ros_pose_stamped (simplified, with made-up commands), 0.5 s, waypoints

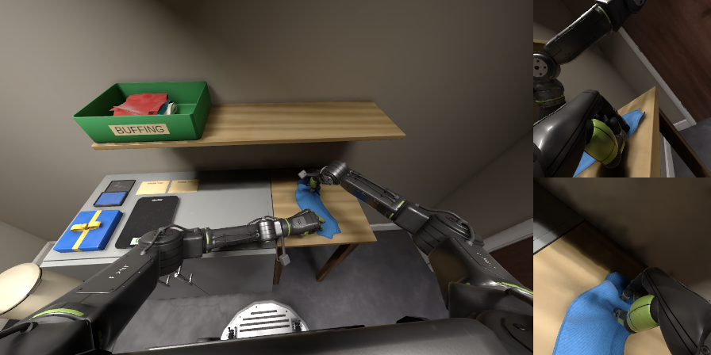R 572 -237 820, -6 6 -100, 100 0 -6, 0, tips 15 37 123, 16 56 124, 7 45 62, -10 43 56, -22 42 51. L 386 -231 812, 14 -65 -75, -13 74 -66, 0, tips 21 -44 80, 17 -48 125, 6 -43 74, -10 -40 66, -22 -38 60. Base. Camera 102 -8 1441, 66 -5 -75, -8 -100 0
right_pose: {position: {x: 0.5724, y: -0.2370, z: 0.8204}, orientation: {x: -0.708, y: -0.704, z: 0.001, w: 0.044}}
right_gripper: {position: 0.0000}
right_thumb: {thumb_x: 0.0150, thumb_y: 0.0372, thumb_z: 0.1230}
right_index: {index_x: 0.0163, index_y: 0.0560, index_z: 0.1239}
right_middle: {middle_x: 0.0065, middle_y: 0.0451, middle_z: 0.0625}
right_ring: {ring_x: -0.0100, ring_y: 0.0431, ring_z: 0.0559}
right_little: {little_x: -0.0217, little_y: 0.0417, little_z: 0.0511}
left_pose: {position: {x: 0.3861, y: -0.2309, z: 0.8125}, orientation: {x: -0.087, y: 0.931, z: -0.353, w: 0.041}}
left_gripper: {position: 0.0000}
left_thumb: {thumb_x: 0.0208, thumb_y: -0.0440, thumb_z: 0.0802}
left_index: {index_x: 0.0171, index_y: -0.0480, index_z: 0.1246}
left_middle: {middle_x: 0.0060, middle_y: -0.0435, middle_z: 0.0741}
left_ring: {ring_x: -0.0101, ring_y: -0.0403, ring_z: 0.0662}
left_little: {little_x: -0.0219, little_y: -0.0384, little_z: 0.0602}
base: {forward: 0.0000, left: 0.0000, turn_left: 0.000}

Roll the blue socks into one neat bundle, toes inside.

right_pose: {position: {x: 0.5727, y: -0.2369, z: 0.8211}, orientation: {x: -0.708, y: -0.704, z: 0.001, w: 0.045}}
right_gripper: {position: 0.0006}
right_thumb: {thumb_x: 0.0163, thumb_y: 0.0452, thumb_z: 0.1209}
right_index: {index_x: 0.0181, index_y: 0.0488, index_z: 0.1214}
right_middle: {middle_x: 0.0065, middle_y: 0.0452, middle_z: 0.0626}
right_ring: {ring_x: -0.0102, ring_y: 0.0433, ring_z: 0.0557}
right_little: {little_x: -0.0212, little_y: 0.0414, little_z: 0.0515}
left_pose: {position: {x: 0.3862, y: -0.2307, z: 0.8122}, orientation: {x: -0.087, y: 0.931, z: -0.352, w: 0.040}}
left_thumb: {thumb_x: 0.0213, thumb_y: -0.0446, thumb_z: 0.0808}
left_index: {index_x: 0.0187, index_y: -0.0388, index_z: 0.1207}
left_middle: {middle_x: 0.0059, middle_y: -0.0437, middle_z: 0.0739}
left_ring: {ring_x: -0.0101, ring_y: -0.0404, ring_z: 0.0665}
left_little: {little_x: -0.0218, little_y: -0.0384, little_z: 0.0601}
base: {forward: -0.0001, left: 0.0001, turn_left: 0.000}
